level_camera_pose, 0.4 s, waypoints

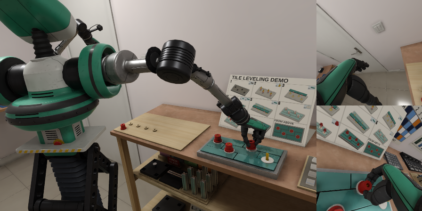R 327 496 804, 0 100 1, 95 -1 31, 18, tips 14 30 124, 24 65 125, 6 62 124, -10 42 56, -22 42 51. L -380 118 1342, 0 100 0, -18 0 -98, 96, tips 15 12 123, 21 -106 124, 4 -106 125, -13 -107 122, -28 -104 102. Base. Camera 1412, -4 33 94, 99 13 0
R582624451500600501595499531018t500500500i500500500m500500500r500500500l500500500 L405529586500600500482500402096t500500500i500500500m500500500r500500500l500500500 B500500500

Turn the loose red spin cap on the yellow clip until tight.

R581624451500600501599500487003t505515495i499489496m500495498
